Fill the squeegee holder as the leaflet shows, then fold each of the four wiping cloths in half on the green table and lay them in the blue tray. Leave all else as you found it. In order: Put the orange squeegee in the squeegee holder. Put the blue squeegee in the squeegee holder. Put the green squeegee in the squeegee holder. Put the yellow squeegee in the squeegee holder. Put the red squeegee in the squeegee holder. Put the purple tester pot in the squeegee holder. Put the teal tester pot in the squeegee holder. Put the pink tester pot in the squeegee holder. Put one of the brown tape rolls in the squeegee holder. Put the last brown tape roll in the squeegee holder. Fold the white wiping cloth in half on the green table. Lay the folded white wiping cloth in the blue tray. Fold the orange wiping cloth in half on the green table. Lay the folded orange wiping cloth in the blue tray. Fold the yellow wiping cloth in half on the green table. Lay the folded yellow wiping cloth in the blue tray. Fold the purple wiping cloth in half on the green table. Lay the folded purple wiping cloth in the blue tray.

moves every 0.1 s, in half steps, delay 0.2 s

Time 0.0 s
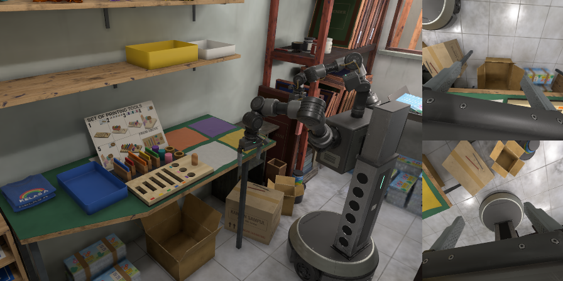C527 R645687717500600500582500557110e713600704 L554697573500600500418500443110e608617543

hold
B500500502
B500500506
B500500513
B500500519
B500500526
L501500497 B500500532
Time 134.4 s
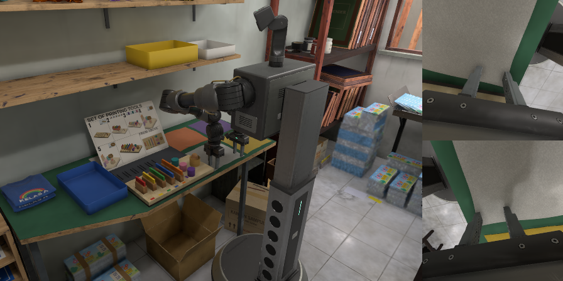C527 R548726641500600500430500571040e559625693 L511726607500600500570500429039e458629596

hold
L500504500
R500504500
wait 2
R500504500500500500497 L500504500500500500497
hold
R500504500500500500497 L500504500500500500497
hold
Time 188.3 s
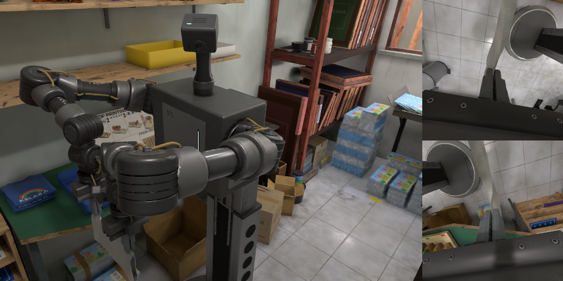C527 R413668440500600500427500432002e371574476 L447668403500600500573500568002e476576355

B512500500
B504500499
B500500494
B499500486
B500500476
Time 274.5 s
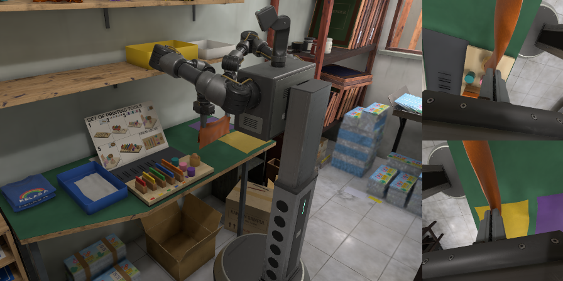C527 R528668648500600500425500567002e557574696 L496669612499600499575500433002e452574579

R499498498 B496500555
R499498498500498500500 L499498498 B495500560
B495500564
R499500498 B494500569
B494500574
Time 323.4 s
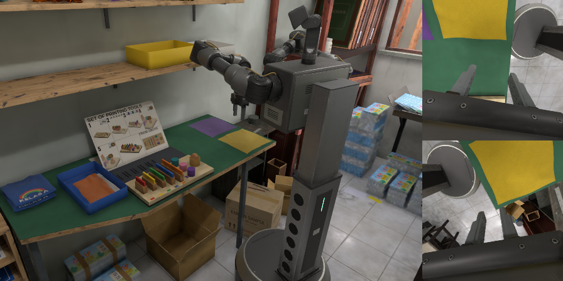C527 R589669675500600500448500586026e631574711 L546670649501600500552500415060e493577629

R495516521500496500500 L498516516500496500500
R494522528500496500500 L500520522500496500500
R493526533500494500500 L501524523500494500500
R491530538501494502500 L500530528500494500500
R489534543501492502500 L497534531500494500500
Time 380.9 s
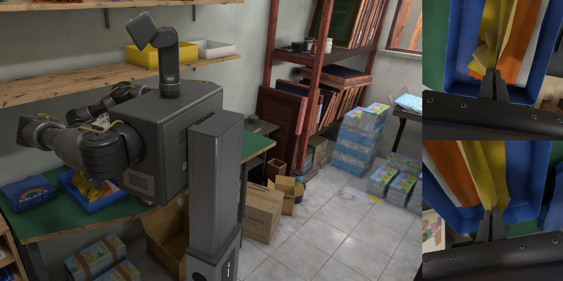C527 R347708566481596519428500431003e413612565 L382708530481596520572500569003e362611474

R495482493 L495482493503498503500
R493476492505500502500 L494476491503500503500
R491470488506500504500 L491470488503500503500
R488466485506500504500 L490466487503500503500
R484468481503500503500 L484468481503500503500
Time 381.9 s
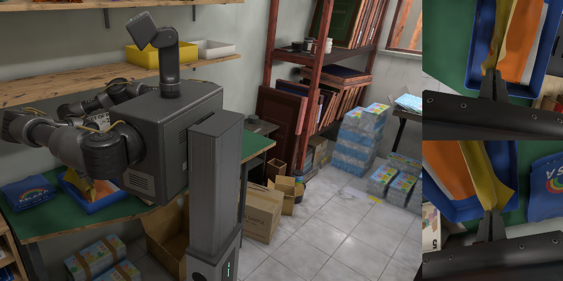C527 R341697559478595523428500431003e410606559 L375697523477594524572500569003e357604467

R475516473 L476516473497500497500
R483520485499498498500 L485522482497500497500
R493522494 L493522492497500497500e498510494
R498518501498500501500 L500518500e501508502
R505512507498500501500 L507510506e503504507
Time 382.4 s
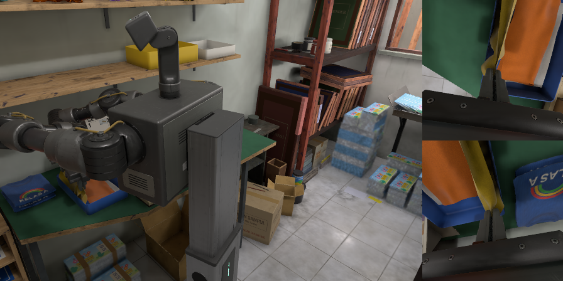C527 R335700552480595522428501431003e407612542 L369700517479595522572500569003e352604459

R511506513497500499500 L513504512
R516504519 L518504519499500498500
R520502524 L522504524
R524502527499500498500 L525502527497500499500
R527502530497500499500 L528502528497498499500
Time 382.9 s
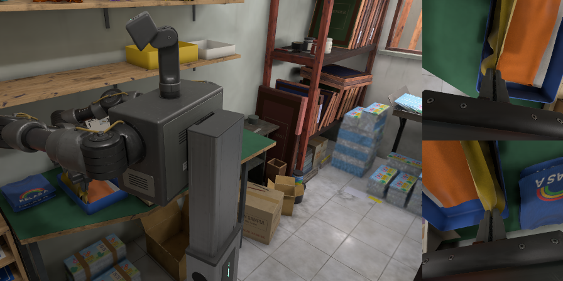C527 R338702555480596521428500431003e408613545 L372702519480596521572500569003e354606461

R527502530497500499500 L528502528
R527502530497500499500 L525502527499500498500
R524504527499500496500 L525504527499500496500
R524506529 L525506527
R523512525499500498500 L525512525497500499500
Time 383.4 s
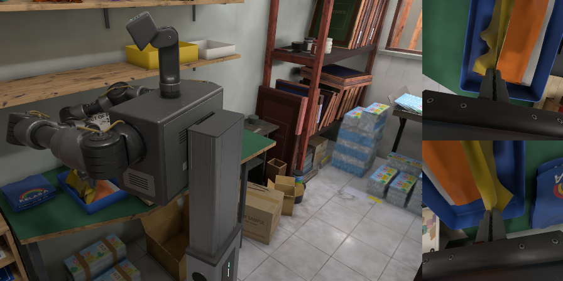C527 R344703562481596519428500431003e411610559 L378703526481596519572500570003e358607469

R520514522497500499500 L521514522497500499500
R515514518 L517512515
R510510513 L511508511499500498500
L506506504
hold
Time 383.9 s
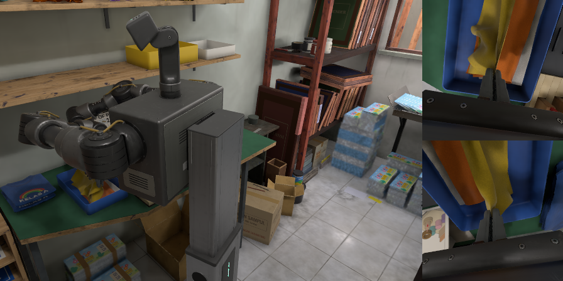C527 R349706567483597518428500431003e414611566 L383706531482597517572500570003e363610475

R500500500
hold
hold
R500500500
hold
hold
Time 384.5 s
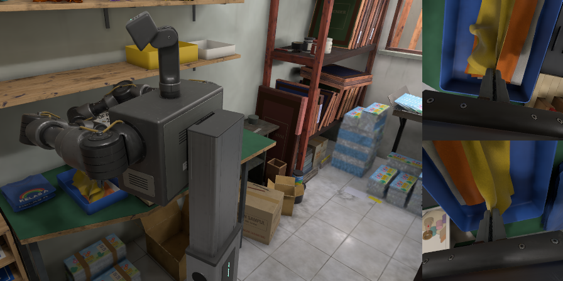C527 R349706568483597518428500431003e414611567 L383706532483597518572500569003e364611476

hold
R503504503499500498500 L503502503
R505508507 L506508504
R508514510497500499500 L510514509497500499500
R511518513497498499500 L513518510497500497500
R515522516497498497500 L514522514496500495500
R515526518496500495500 L517526517496500495500
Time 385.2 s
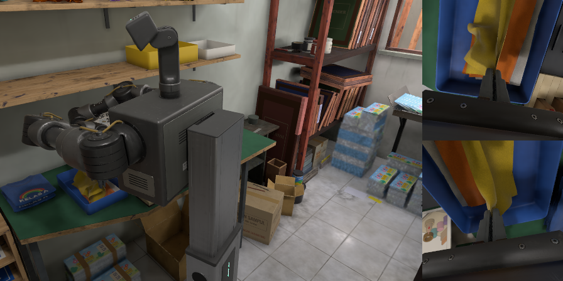C527 R350708569484597517428500431003e414612568 L385708533484597517572500569003e365612477

R515528518496500495500 L517528517496500495500
R515530518496500495500 L517528517497498497500
R515528518496500495500 L517528515496500495500
R515526518496500495500 L517528515494500496500
R514524514497500497500 L516524513496500495500
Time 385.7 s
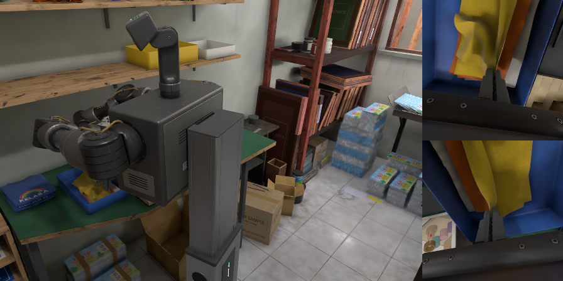C527 R354715573488598513428501431003e416616570 L389715537487598513572500570003e370617481

R513522512497500497500 L515520511497500497500
R511516511 L513516510497500497500
R511512511497500499500 L510512509
R508510510497500499500 L509510507
R507508508 L507506506499500498500
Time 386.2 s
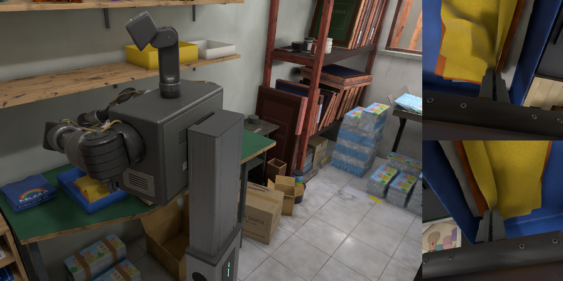C527 R358720576491599510428500431003e417620570 L392720540490599509572500569003e376621486

L503504503
hold
hold
hold
R500504500500500500523 L500498500500498500523
R501504502 L503498503
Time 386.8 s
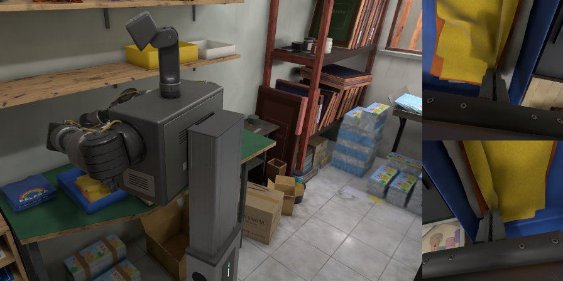C527 R359721577491599509428500431003e418621572 L393722541491599509572500569003e377623487

R503504503 L506498504500500500500
R504500505499500498500 L507498506
R507498506 L507496506
R507496506 L507496506
R506496504 L506496504
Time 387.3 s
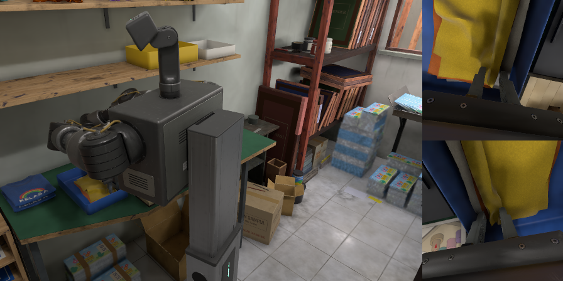C527 R359721578492599509428500431026e418621572 L394721542491599509572500569026e378623487

R501492504 L503494503
R500488500503500501500 L500488500
R499482496 L497482497503500501500
R497476493503500503500 L494476496503500503500
R493470488504500505500 L491470493504500505500
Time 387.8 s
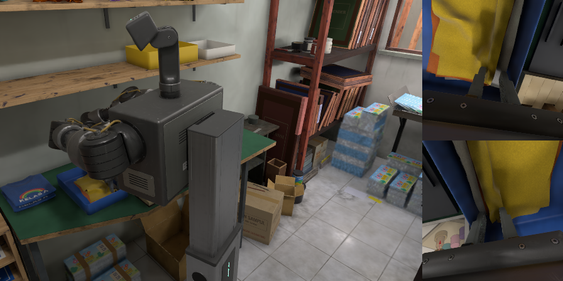C527 R360720579492599510428501431026e419620574 L395719543491599509572500569026e379622488

R491468482507500506500 L486468491504500505500e478470487
R488470479506500504500 L479470485506500504500e471472481
R483476472504500505500 L475476480507500506500e473478480
R479484469504500505500 L472484477
R479490469504500505500 L472490477503500503500
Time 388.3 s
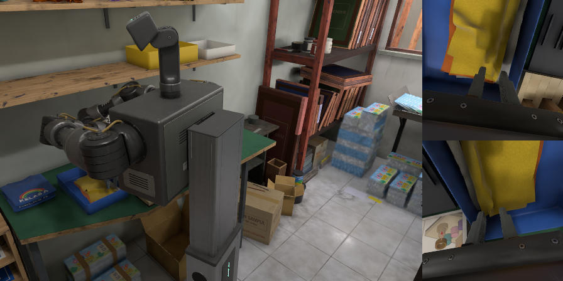C527 R358713575488598514428501431026e419615576 L392712540487598514572500569026e374616485

R482494477503500503500 L476494482503500503500
R487496484 L484496487
R494498490 L491500493
R499500496
hold
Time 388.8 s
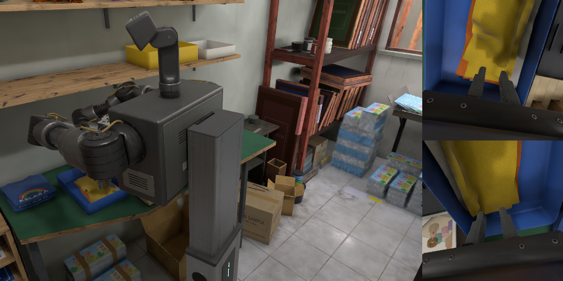C527 R354711569485598516428500431026e416614571 L386710536485597516572500569026e368614480

hold
hold
R501502502500500500524 L497502497500500500474
R502504506 L491504495497500499500
R502506510499500498500 L486508492
R503508512497500497500 L484510491497500497500
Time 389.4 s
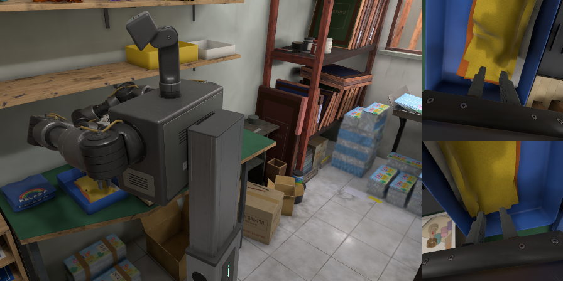C527 R353711569485598516428500431026e416614571 L386710536485597516572500569026e367614479

R503512512496500495500 L480512488496500495500
R503514514494500496500 L479514489495498493500
R503516512494500496500 L479516491494500496500
R503516512 L480520493494500496500
R503520507497500497500 L483522494494500496500
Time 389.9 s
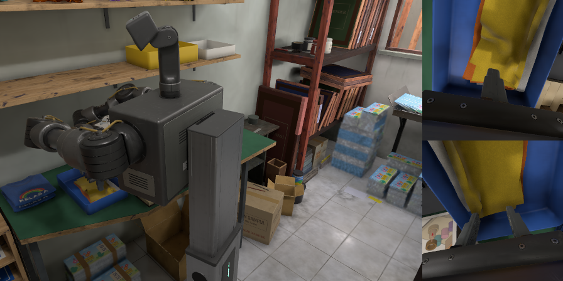C527 R354713572488598513428500431050e416616570 L381713533488598513572500570000e366615477

R503520507497500497500 L484522493496500495500
R502520506497500497500 L490522495496500495500
R500520504 L490522497
R501520502499500498500 L496518500497500499500
R503518501 L498516501
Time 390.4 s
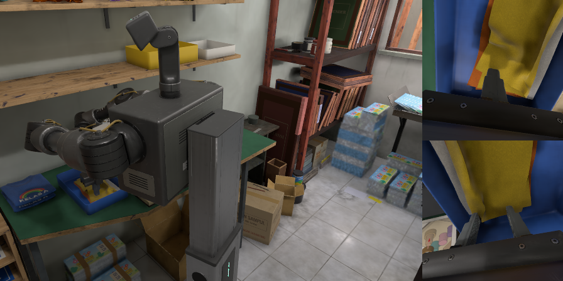C527 R355718574490599510428500431050e416620567 L377718532492599508572500570000e366618477

R501512502 L502512499
R500508500 L502508499
R499504498 L500504500
R499502498
hold
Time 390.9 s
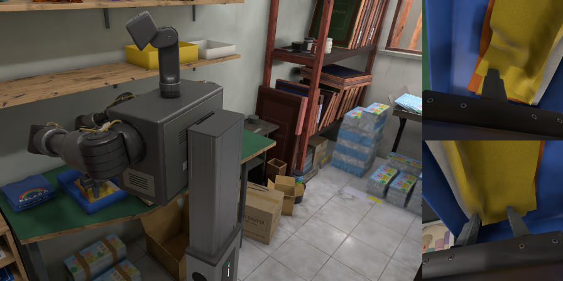C527 R355722575491599510428500431050e415624564 L377722532492599507572501570000e367621477

hold
hold
R500502500 L500500500
L500502500
R500504500
R500504500
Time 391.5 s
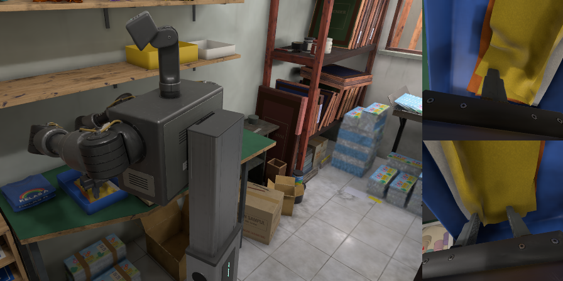C527 R355722575491599509428500431050e415624563 L376722532492599507572501570000e367621477

R500506500 L500502500
hold
R500504500
L500502500
hold
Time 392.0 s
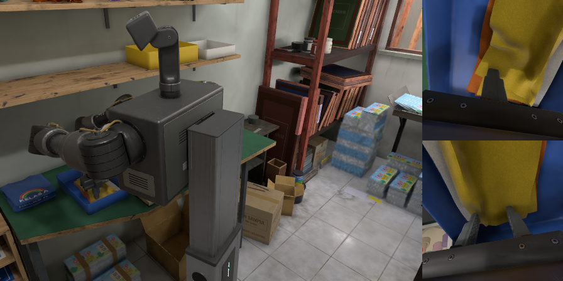C527 R355723575491599510428500431050e415625562 L376723532492599507572501570000e368621477

hold
R500504500
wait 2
L498502501
hold
L500502500
L501502497
L503504497
L506504493
L508502493
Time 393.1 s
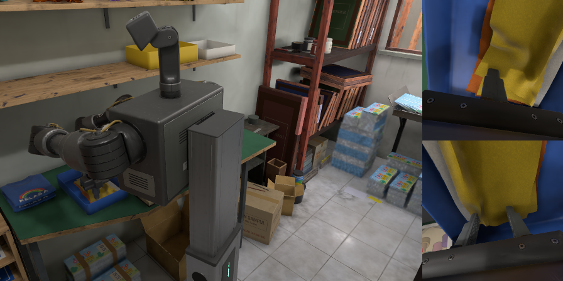C527 R355723575491599510428500431050e415625562 L377723532492599507572501570000e368621477

L509502490
L509504490
L511504489
L511504489
L511504489
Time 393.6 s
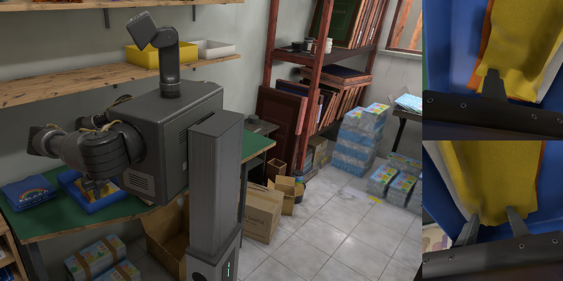C527 R355723574491599510428500431050e415625562 L378723530492599508572501570000e367622476

L511504489
L510506487
L510506487
L512504487
R499504503 L513506489
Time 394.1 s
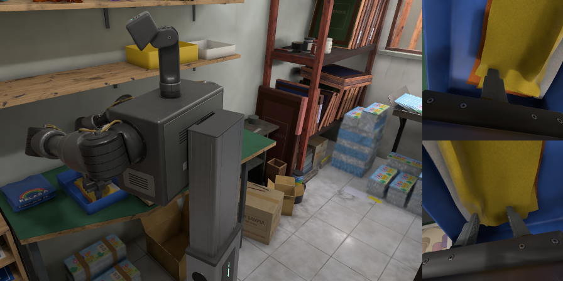C527 R355723574491599509428500431050e415625562 L381723528492599508572501570000e366622475

L509506490
L506504493
L505504496
hold
hold
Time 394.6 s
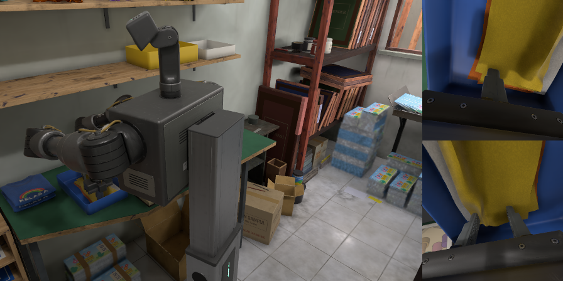C527 R355723574491599509428500431050e415626562 L382723526492599508572501570000e365622474

R501502502500500500522
R497504499
R494504496
R491504493
R490502491
R493504494
hold
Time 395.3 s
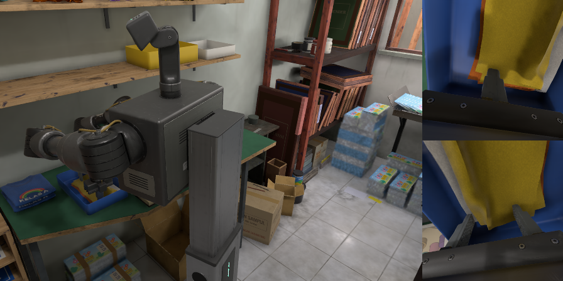C527 R354724574491599509428500430072e414626559 L383723526492599507572501570000e365622474

hold
hold
R502496499
R503486497502502499500
R501478497501502502500
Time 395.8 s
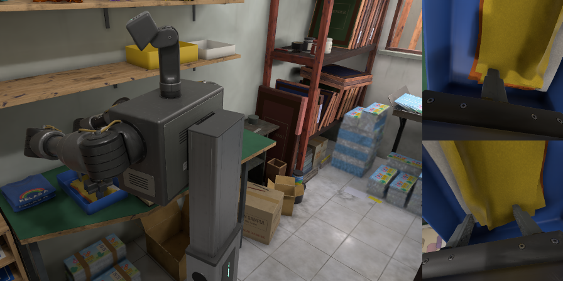C527 R353724573491599509428500430072e414627557 L383723526492599507572501570000e365622474

R499474498
R500480500
hold
hold
R498500501501500502500
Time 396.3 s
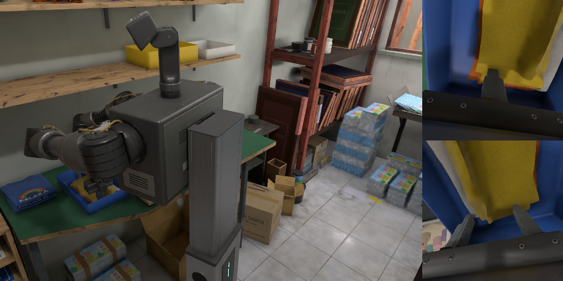C527 R353719572490599509428500431072e415622563 L383723526492599507572501570000e365622474

hold
hold
hold
R499496496500500500472
R495494493498500501500
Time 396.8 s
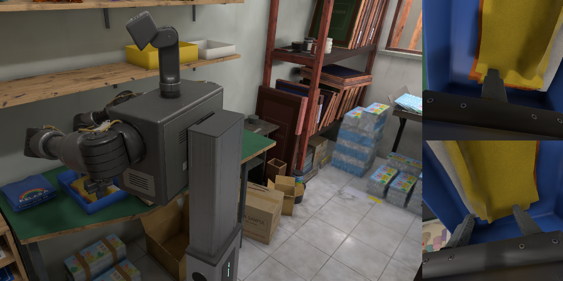C527 R353719572489599510428499431072e415622564 L383723526492599507572501570000e365622474

R494498491
R495506493498500501500
R496514495
R497518497
R499520498
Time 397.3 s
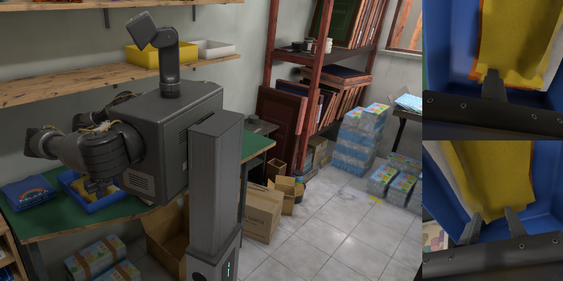C527 R352719571489599509428498431044e415622563 L383723526492599507572501570000e365622474

R500520500
R500514500
R500508500
hold
hold
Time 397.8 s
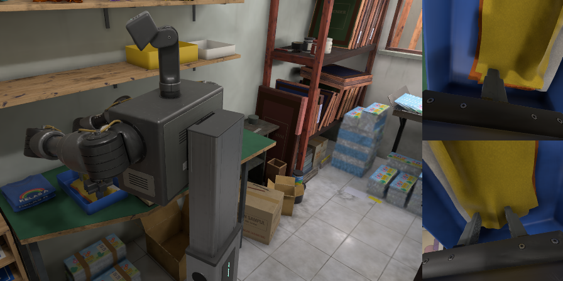C527 R352723571489599509428498431044e414626559 L383723526492599507572501570000e365622474

hold
hold
hold
R500502500
hold
hold
R500502500
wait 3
R500504500
hold
R500504500
hold
R500506500
hold
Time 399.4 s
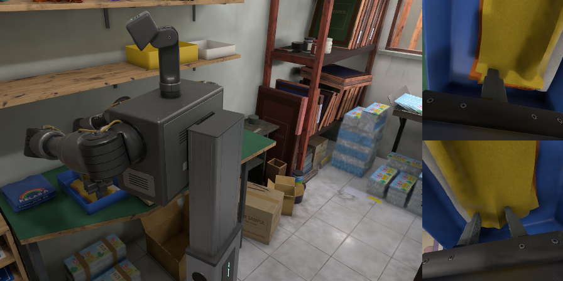C527 R352723571489599509428498431044e414626559 L383723526492599507572501570000e365622474

hold
R500504500
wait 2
R503504501500500500520
R504504505
R507506508
R511506511
R510504509
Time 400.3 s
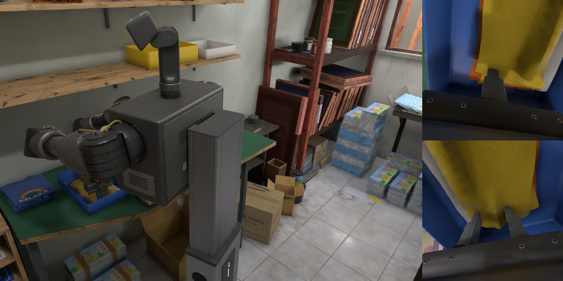C527 R352724571489599509428498431046e414626559 L383723526492599507572501570000e365622474

R505504507
hold
R501504502500500500500
hold
hold
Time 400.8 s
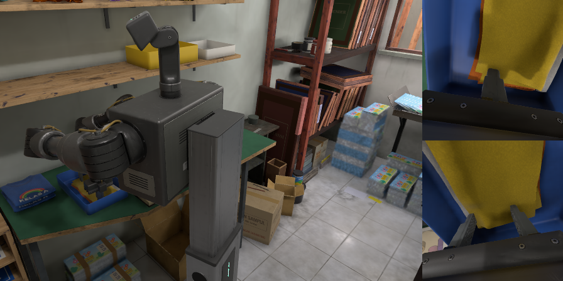C527 R354724572489599509428498431064e415626563 L383723526492599507572501570000e365622474

hold
R501500502 L500500500
R501492502503500501500 L500494500502500499500
R501484502 L500484500503500501500
R500474500505500502500 L501476502503500503500
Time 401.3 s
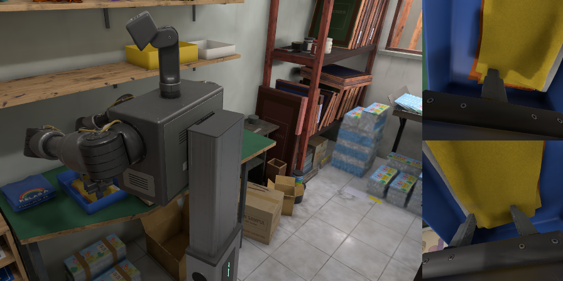C527 R354723573489599509428498431064e416625564 L383723526492599507572501570000e365622474

R499466498506500504500 L499466503506502504500
R500458496509500505500 L499460503507502506500
R500452494509500507500 L497454503510500509500
R497448488512500508500 L498450507513500512500
R493446483513500512500 L499446509517500515500
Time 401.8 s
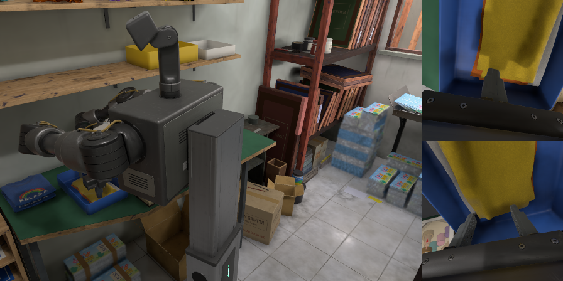C527 R354716572485598514428499431064e417619570 L382716526489599512572500569000e363618473

R489444472516500513500 L503444507518500519500
R491446465517502515500 L506446500518502519500
R492446458517504515500 L510448492517504517500
R507450457513510510500 L509450475511510511500
R520450458506516504500 L511450461504516505500
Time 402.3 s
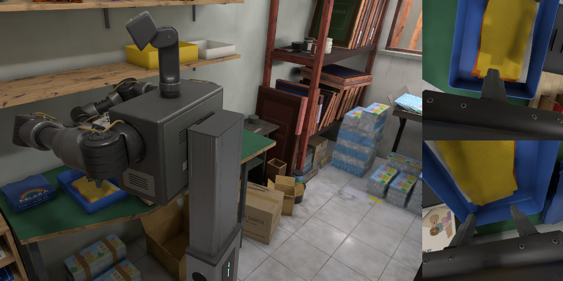C527 R352702566475593526427500431064e417610573 L383702527476593526573500569000e361610472

R534452461500520500500e491462488 L512452448498520501500
R539452463497522497500e492448484 L512452442497522497500e471450460
R544452464496524495500e489438478 L511452440494524496500e474450454
R544450464496524495500e492428475 L509450441494524496500
R546458465494524496500e495432476 L512458444494524496500
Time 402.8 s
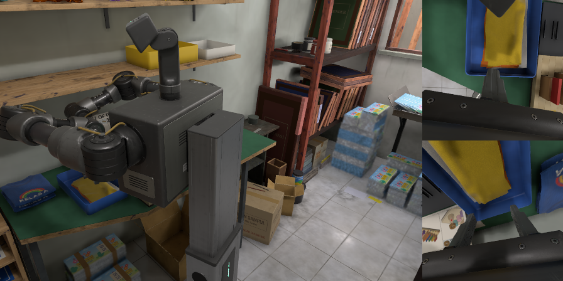C527 R358690556477592532418499443064e414601570 L386690516478592532582500557000e356601466

R545460467494526496500e498436477 L510462449495524498500
R546470475492528497500e500448485 L507470463491526499500
R548480481490528497500e507452495 L503478475489528500500
R551486487489528498500e511458506 L500484483489528498500
R551488487487528499500e511468513 L500488485489528498500
